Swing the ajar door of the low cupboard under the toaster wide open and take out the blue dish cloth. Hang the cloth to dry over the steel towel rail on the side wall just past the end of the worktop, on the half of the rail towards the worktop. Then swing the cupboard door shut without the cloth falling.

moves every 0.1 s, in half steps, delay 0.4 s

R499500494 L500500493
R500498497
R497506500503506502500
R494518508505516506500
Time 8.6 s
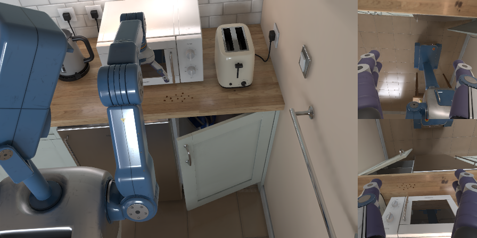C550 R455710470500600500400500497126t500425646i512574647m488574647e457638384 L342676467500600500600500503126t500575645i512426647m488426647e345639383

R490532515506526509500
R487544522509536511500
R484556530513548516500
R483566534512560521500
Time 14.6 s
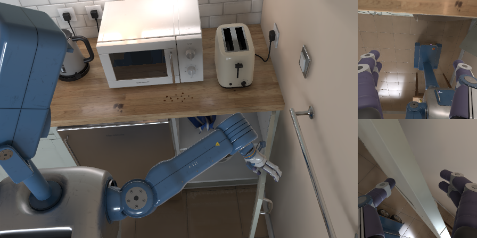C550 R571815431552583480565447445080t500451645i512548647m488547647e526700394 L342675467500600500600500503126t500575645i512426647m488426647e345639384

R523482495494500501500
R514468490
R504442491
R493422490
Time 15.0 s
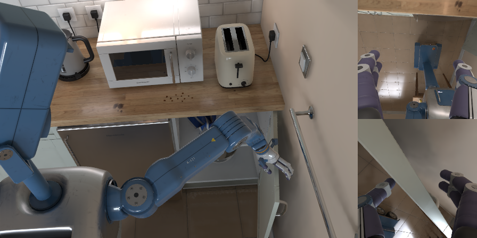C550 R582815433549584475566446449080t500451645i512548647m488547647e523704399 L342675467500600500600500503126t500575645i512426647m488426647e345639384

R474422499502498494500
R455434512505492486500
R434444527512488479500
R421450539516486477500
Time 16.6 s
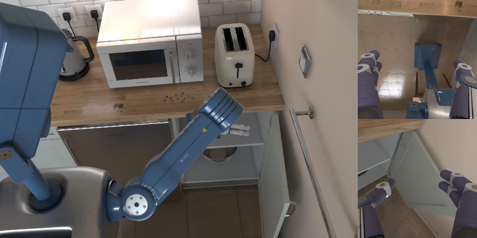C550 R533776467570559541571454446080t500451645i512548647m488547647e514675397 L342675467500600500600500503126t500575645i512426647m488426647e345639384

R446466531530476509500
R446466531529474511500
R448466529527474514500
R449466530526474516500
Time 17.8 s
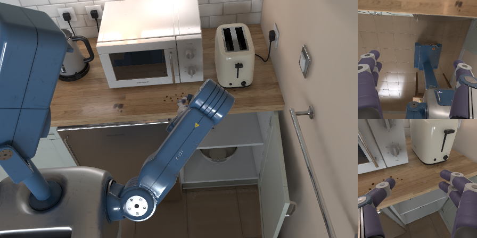C550 R498758489526535590596500472080t500451645i512548647m488547647e511669396 L342675467500600500600500503126t500575645i512426647m488426647e345639384

R507496493
hold
R507498493 L500502493
R505506493e463506538 L500508493e499540556
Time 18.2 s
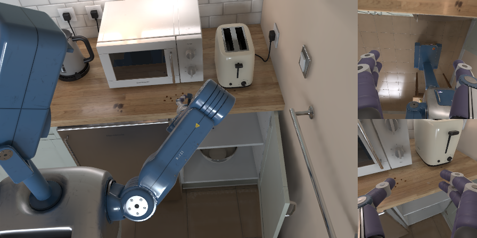C550 R498758489526534590596500472080t500451645i512548647m488547647e510669396 L342675467500600500600500503126t500575645i512426647m488426647e345639384

R505516493500500500500e462516537 L500518493e498552558
R506528495e463528535 L500530493e498564558
R506536495e462536537 L500540493e498570558
R506544495e461542541 L500548493e498574555
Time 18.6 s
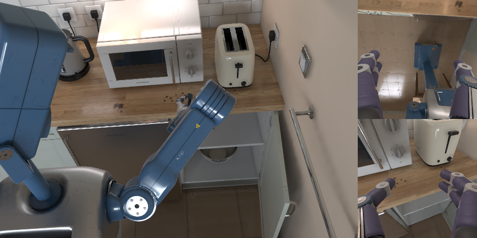C550 R498759489526534590596500473080t500451645i512548647m488547647e510670396 L342677467500600500600500503126t500575645i512426647m488426647e345640384

R505550493e458546546 L499554494e497572552
R505546493e460544543 L499548494e499572553
R505542493e463542538 L499544494e498574555
R505538493e464540533 L502540494e499574556
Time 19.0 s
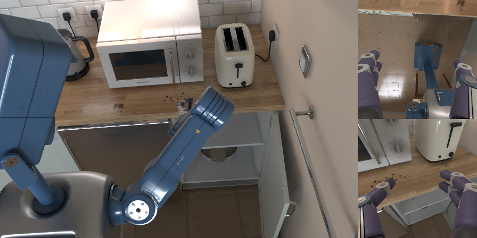C550 R498768489526534590596500473080t500451645i512548647m488547647e510678397 L342686467500600500600500503126t500575645i512426647m488426647e345647383

R506538492e464542533 L502542494e498572555
R506540495e464542536 L500542493e499570553
R506540495e464542536 L500542493e499572553
R505540493e463542535 L500542493e499572553
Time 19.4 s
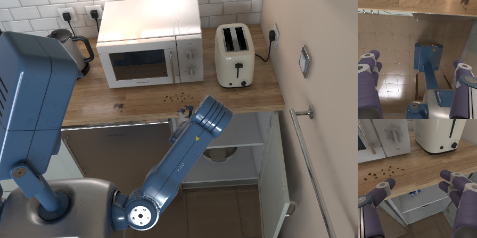C550 R498777489526534590596500473080t500451645i512548647m488547647e510687398 L342694467500600500600500503126t500575645i512426647m488426647e345656383

R505536493e465540532 L499540494e499572553
R505538493e466540534 L499540494e499570553
R505536493e466538534 L500538493e499570553
R503538495e466540534 L502540494e500570552
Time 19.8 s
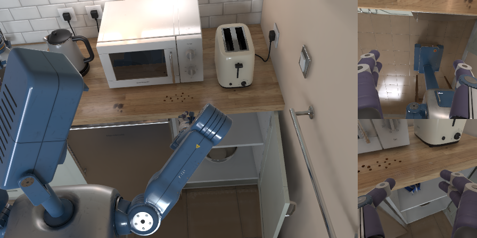C550 R498786489526534590596500473080t500451645i512548647m488547647e509696398 L342704467500600500600500503126t500575645i512426647m488426647e345665383

R505538496e467542533 L502542494e500572552
R506542495e467544533 L499544494e498572550
R505538493e468542531 L499542494e497572552
R503536495e468540531 L499540494e497570552
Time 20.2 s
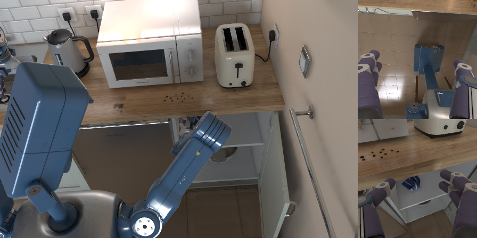C550 R498794489526534590596500473080t500451645i512548647m488547647e509705398 L342712467500600500600500503126t500575645i512426647m488426647e345674384

R503536495e467540533 L500540493e498570550
R505540493e467542533 L500540493e500570549
R505538493e469542530 L502538494e498572550
R503528495e471538524 L501532496e498574555
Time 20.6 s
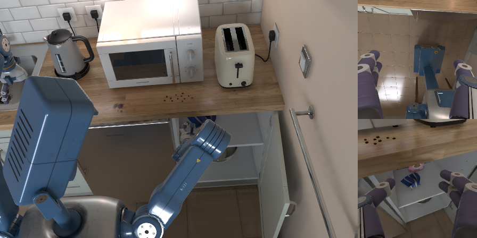C550 R498803489526535590596500473080t500451645i512548647m488547647e509714398 L342721467500600500600500503126t500575645i512426647m488426647e345683384

R503518495e471528524 L499522494e499564553
R503508495 L499510494
hold
R506498495 L500502493
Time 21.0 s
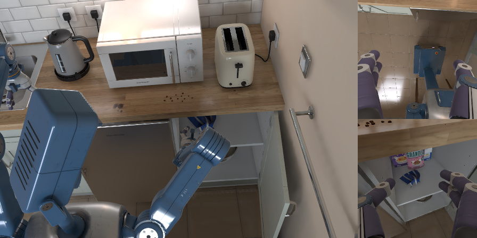C550 R498812489526534590596500473080t500451645i512548647m488547647e509722397 L342730467500600500600500503126t500575645i512426647m488426647e345693385

hold
hold
hold
R505502493 L499504494
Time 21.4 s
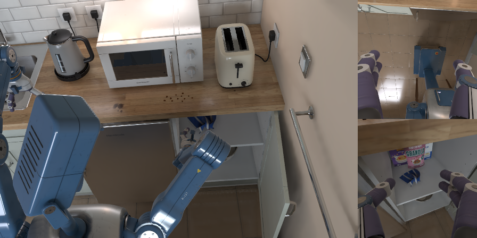C550 R498813489526534590596500472080t500451645i512548647m488547647e509724397 L342730467500600500600500503126t500575645i512426647m488426647e345695385

R505510493e471512531 L500512493e498540548
R503520495e469524530 L502522494e500552549
R503530495e469534530 L502532494e500564549
R503538495e468540531 L501542496e498568548
R503546495e466546537 L499550494e498568545
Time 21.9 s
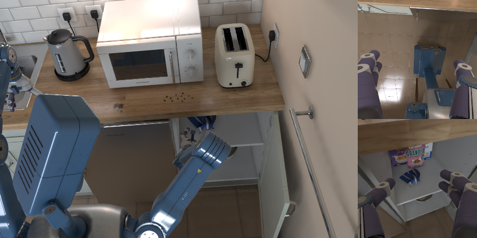C550 R498814489526534590596500473080t500451645i512548647m488547647e509725397 L342732467500600500600500503126t500575645i512426647m488426647e345695385

R503550495e464548541 L499554494e499566543
R503546495e467546536 L499548494e499566543
R505542496e471544531 L501544496e499568546
R505538496e471544531 L501542496e499568546
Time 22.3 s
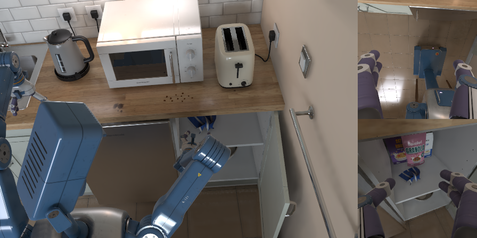C550 R498821489526535590596500473080t500451645i512548647m488547647e509733398 L342739467500600500600500503126t500575645i512426647m488426647e345704385

R503536495e470542528 L501540496e499566546
R503538495500500500500e471544531 L499542494e499566543
R503536495e472542529 L499538494e499564543
R503538495e472542529 L500538493e499566543
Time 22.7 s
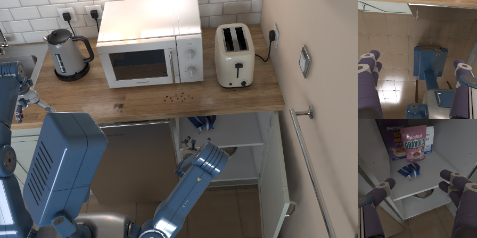C550 R498832489526534590596500473080t500451645i512548647m488547647e508742399 L342750467500600500600500503126t500575645i512426647m488426647e345712385

R503536495e471542526 L502538494e499568546
R503536495e470542528 L501540496e500568544
R503540495e471544531 L501544496e499566543
R502538497e472542529 L499540494e499564543
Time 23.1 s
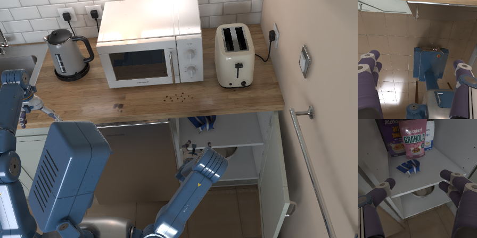C550 R498841489526534590596500473080t500451645i512548647m488547647e508751399 L342759467500600500600500503126t500575645i512426647m488426647e345721385

R502536497e473542527 L499538494e499566543
R503536495e474542526 L499538494e499568543
R503538495e473544527 L501542496e499566543
R503538495e473544527 L501542496e500564542
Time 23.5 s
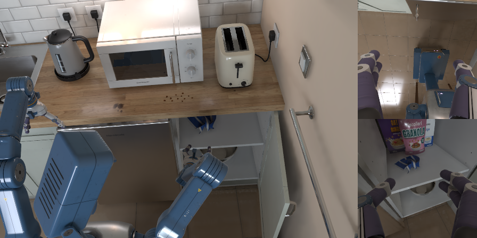C550 R498849489526534590596500473080t500451645i512548647m488547647e508759399 L342767467500600500600500503126t500575645i512426647m488426647e345730385

R503540495e473544527 L501542496e500564542
R503536495e474542526 L501538496e500564542
R502534497e475542524 L501536496e500564542
R502530497e478540521 L499532494e499568543
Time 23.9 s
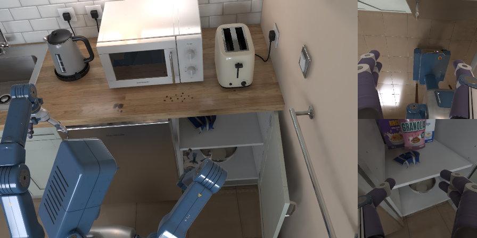C550 R498857489526534590596500473080t500451645i512548647m488547647e508768399 L342775467500600500600500503126t500575645i512426647m488426647e345739385

R504522498e478532517 L499524494e498562545
Re478518521 L499514494e499546543
R503500495 L501504496
hold
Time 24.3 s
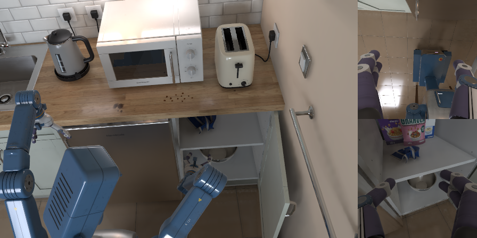C550 R498866489526535590596500473080t500451645i512548647m488547647e508777399 L342783467500600500600500503126t500575645i512426647m488426647e345748386

hold
hold
hold
R511504523503500500500t500512500i500488500m500488500
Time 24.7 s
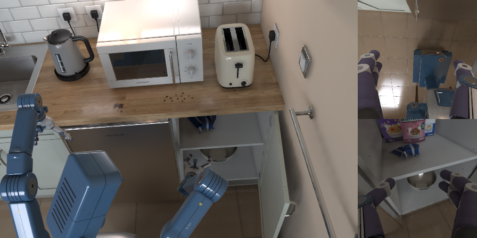C550 R498868489526534590596500473080t500451645i512548647m488547647e508779398 L342785467500600500600500503126t500575645i512426647m488426647e345751386

R518512550
R524520573503498500500t500511500i500488500m500488500
R530522585503498500500t500501500i500499500m500499500
R533522592503498500500t500508499i500493499m500493499
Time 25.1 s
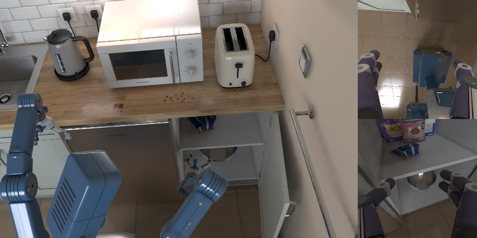C550 R499868491526534591596500473076t500453645i512546647m488546647e507779399 L342785467500600500600500503126t500575645i512426647m488426647e345751386

R530522595503498500500t500504500i500495500m500495500
R529524594504498498500t500505500
R530524592t500507499i500494499m500494499
R527524590t500518496i500486497m500486497
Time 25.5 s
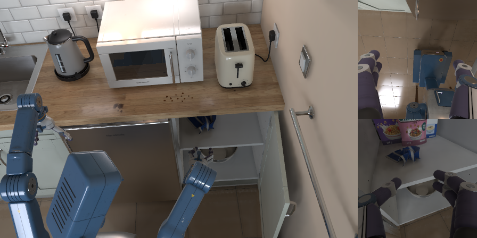C550 R506874512525532592597500474053t500465645i512535646m488535647e497784411 L342786467500600500600500503126t500575645i512426647m488426647e345751386

R522522587503498500500t500500501i500499500m500501500
R514518576t500495501i500503501m500504501
R509516563
R505512552
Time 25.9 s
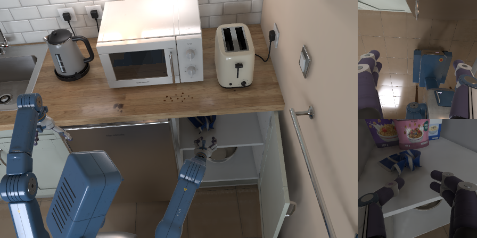C550 R511879532524530592597500475031t500477643i512525645m488524645e489798422 L342786467500600500600500503126t500575645i512426647m488426647e345751386

R501510543
R500508534
R500506524
R499500509
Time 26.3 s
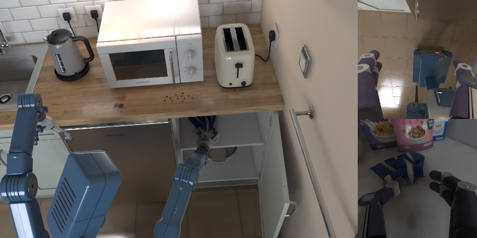C550 R513883545523529593597500476045t500469645i512530647m488531647e483814427 L342786467500600500600500503126t500575645i512426647m488426647e345751386

hold
hold
hold
hold
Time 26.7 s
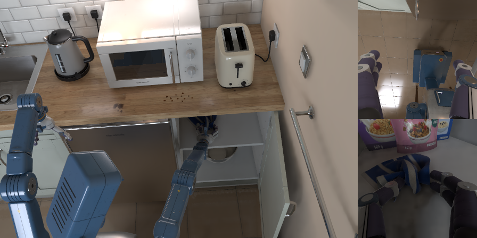C550 R512885553523529593597500476046t500468645i512530647m488531647e480826429 L342786467500600500600500503126t500575645i512426647m488426647e345751386

hold
hold
R499492484
hold
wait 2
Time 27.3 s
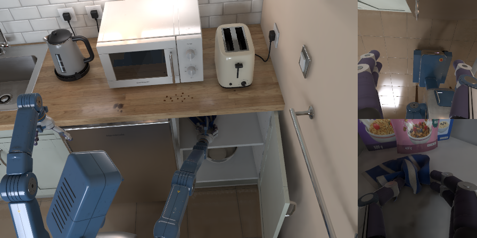C550 R513885553523529593597500476046t500468645i512530647m488531647e480826429 L342786467500600500600500503126t500575645i512426647m488426647e345751386

hold
R499494492t500504500i500495500m500495500
R497494493
R495496494t500504500i500495500m500495500
R496494492t500504500i500495500m500495500
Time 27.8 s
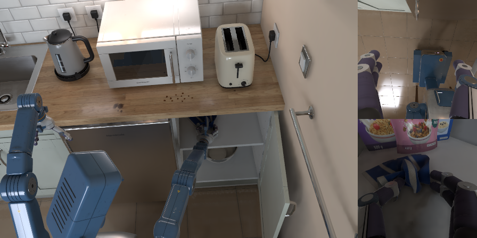C550 R513885553523529593597500476045t500468645i512530647m488531647e481825429 L342786467500600500600500503126t500575645i512426647m488426647e345751386

Rt500504500i500495500m500495500
Rt500504500i500495500m500495500
Rt500504500i500495500m500495500
Rt500504500i500495500m500495500
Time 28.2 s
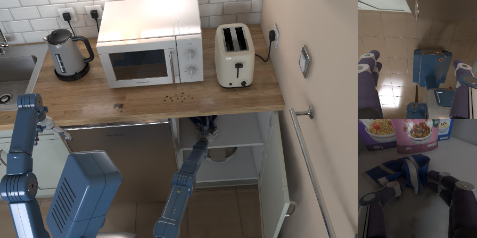C550 R512885554523529593597500476036t500472645i512525647m488526647e480829429 L342786467500600500600500503126t500575645i512426647m488426647e345751386

Rt500504500i500495500m500495500
Rt500504500i500495500m500495500
Rt500504500i500495500m500495500
Rt500504500i500495500m500495500
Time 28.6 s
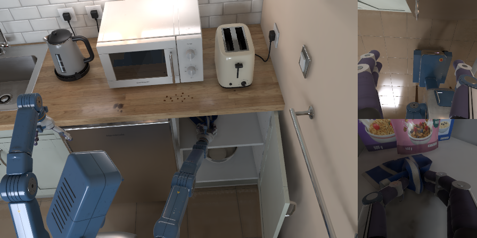C550 R512885554523529593597500476025t500477645i512519647m488520647e480829429 L342786467500600500600500503126t500575645i512426647m488426647e345751386

Rt500504500i500495500m500495500
Rt500504500i500495500m500495500
Rt500504500i500495500m500495500
R497492483500502500500t500504500i500495500m500495500
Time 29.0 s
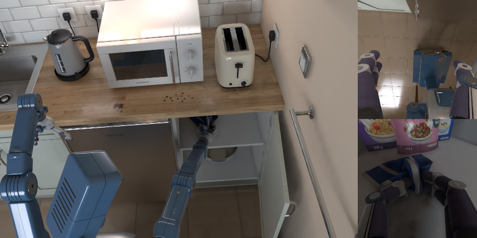C550 R513885554523529593597500476014t500482645i512513647m488514647e480829429 L342786467500600500600500503126t500575645i512426647m488426647e345751386

Rt500504501i500495500m500495500
Rt500504501i500495500m500494500
Rt500505500i500495500m500494500
Rt500506500i500494500m500494500
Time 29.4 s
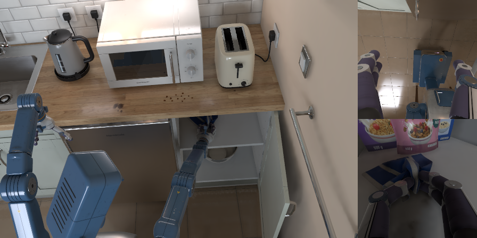C550 R512885554524529593597500475004t500487645i512508647m488508647e480829429 L342786467500600500600500503126t500575645i512426647m488426647e345751386

R495512472493500500500t500506500
R496474478498498496500t500507499
R498456482502498494500t500509496i500492497m500492497
R498452482502500494500t500520489i500483491m500483491
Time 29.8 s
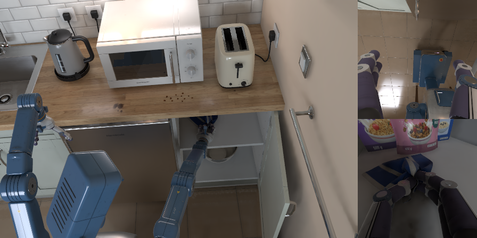C550 R512886554524530593597500475000t500490647i512504648m488504648e480828429 L342786467500600500600500503126t500575645i512426647m488426647e345751386

R496452468497500493500t500525485i500479488m500479488
R499438457496500488500t500519490i500484492m500484492
R505434442496506485500
R511436429494512484500t500521489i500483491m500483491
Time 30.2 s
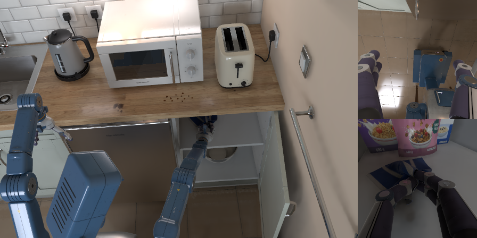C550 R512880551524529593597497476000t500492647i512503648m488503648e481818429 L342786467500600500600500503126t500575645i512426647m488426647e345751386

R518438420491516481500t500524486i500480489m500481489
R524440411488522479500t500526484i500478488m500479488
R529444408488524479500t500529482i500476486m500476486
R530446406487524481500t500531480i500474485m500475485
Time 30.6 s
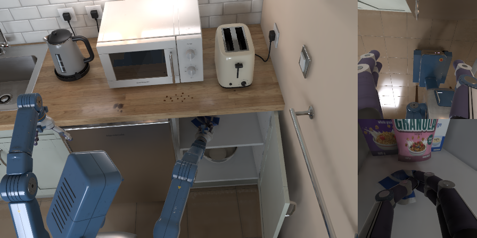C550 R513866539532529590595485471000t500492646i512503648m488503648e484797424 L342786467500600499600500503126t500575645i512426647m488426647e345751386

R530444406485526480500
R530442406485526480500
R533444408482528480500m500475485
R537446413482528480500
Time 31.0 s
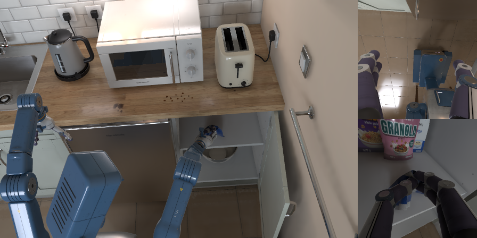C550 R518854520550531581586469459000t500493646i512503648m488502647e488779413 L342786467500600499600500503126t500575645i512426647m488426647e345751386

R538448422482528480500
R541448426480530481500
R541450429480530481500
R540452433478530482500
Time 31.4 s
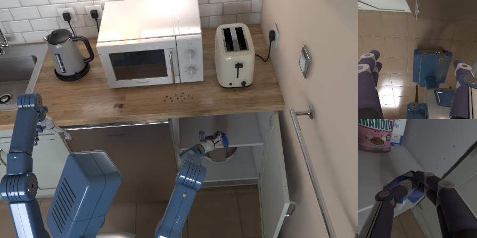C550 R525843501568531567572452450000t500493646i512502648m488502647e492768402 L342786467500600500600500503126t500575645i512426647m488426647e345751386

R541456439480530483500
R542456441479530485500
R543456442478530487500
R543456442476528488500
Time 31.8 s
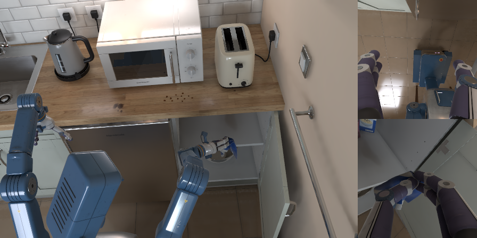C550 R533833487583530547554436446000t500493646i512502648m488502647e493763395 L342786467500600500600500503126t500575645i512426647m488426647e345751386

R542456444476528488500
R541458443475530490500
R537460448477528491500
R534464453479524492500
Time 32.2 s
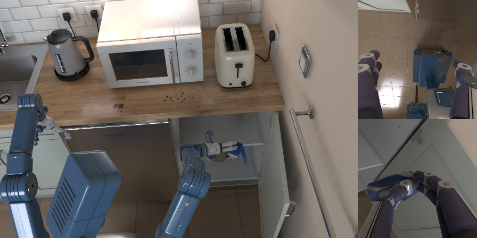C550 R541826476592528528539424448000t500493646i512502648m488502647e495762391 L342786467500600500600500503126t500575645i512426647m488426647e345751386

R527472463483518496500
R519480474488514499500t500529482i500476486m500477487
R509490484t500523487i500481490m500481490
Rt500518491i500486493m500486493
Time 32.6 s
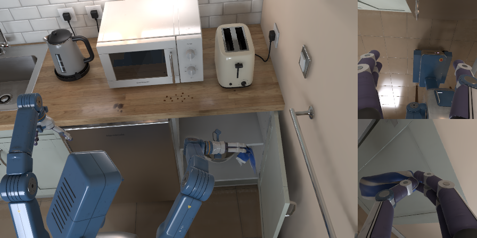C550 R549818465597525505525414456000t500493646i512502648m488502647e497762389 L342786467500600500600500503126t500575645i512426647m488426647e345751386

Rt500516492i500487493m500487494
R502498497
hold
hold
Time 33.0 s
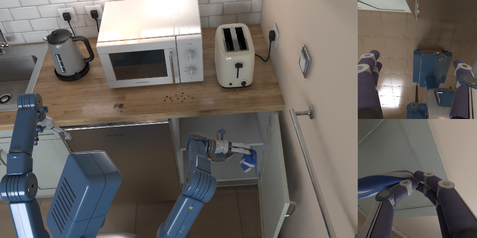C550 R551815462597525498522412459000t500493646i512502648m488502647e498762388 L342786467500600500600500503126t500575645i512426647m488426647e345751386

hold
hold
hold
hold
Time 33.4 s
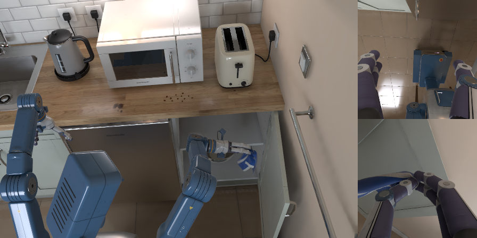C550 R551815462597525498522412459000t500493646i512502648m488502647e498762388 L342786467500600500600500503126t500575645i512426647m488426647e345751386

hold
hold
hold
hold
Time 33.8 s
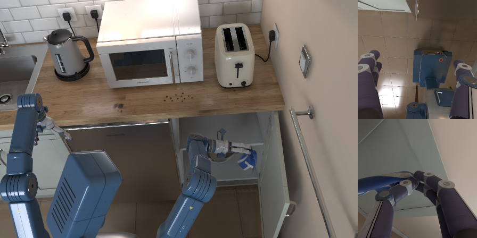C550 R551815462597525498522412459000t500493646i512502648m488502647e498762388 L342786467500600500600500503126t500575645i512426647m488426647e345751386

hold
R502494494 L499496494
R502486494e481498533 L499488494e498510538
R501474496e482486536 L499478494e499498536
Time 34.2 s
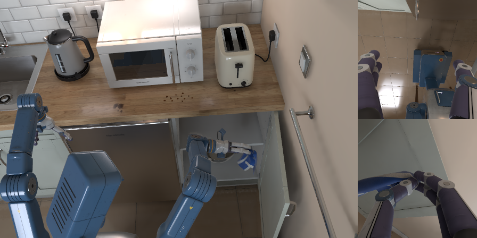C550 R551815462597525498522412459000t500493646i512502648m488502647e498762388 L342786467500600500600500503126t500575645i512426647m488426647e345751386

R501466496e482476536 L502468494e501488537
R502458494e481472533 L502460494e499484539
R502450494e481466533 L501452496e500482542
R502444494e480464532 L499446494e498482545
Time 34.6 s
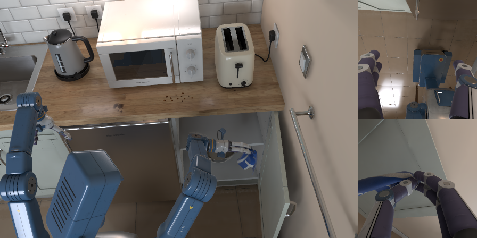C550 R551812462597524498522411459000t500493646i512502648m488502647e498759388 L342782467500600500600500503126t500575645i512426647m488426647e345748386

R501444496e480464532 L499448494e498482545
R501452496e480466535 L499454494e499482543
R502454494e480468535 L501456496e499484543
R502452494e480468535 L501454496e499482543
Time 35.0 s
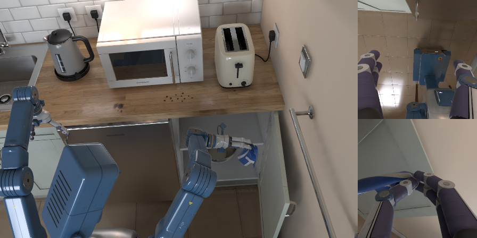C550 R551801462597525498522411459000t500493646i512502648m488502647e498750388 L342771467500600500600500503126t500575645i512426647m488426647e345739386

R502452494e479468537 L500456493e500482542
R502458494e481470538 L500460493e498482540
R502456494e481470538 L500460493e500482542
R501456496e479468539 L501458496e499482543
